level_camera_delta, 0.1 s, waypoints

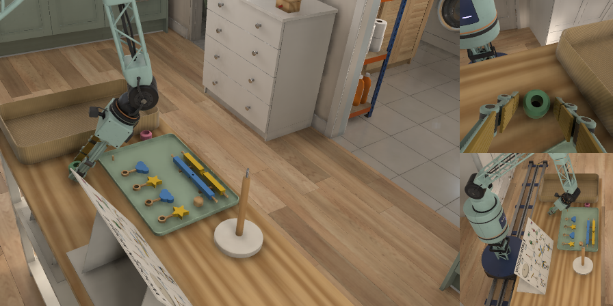R -389 915 1152, -59 81 -5, -9 0 100, 74. Camera 946, 5 58 81, 100 -9 0

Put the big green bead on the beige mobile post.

R500500500500500500469
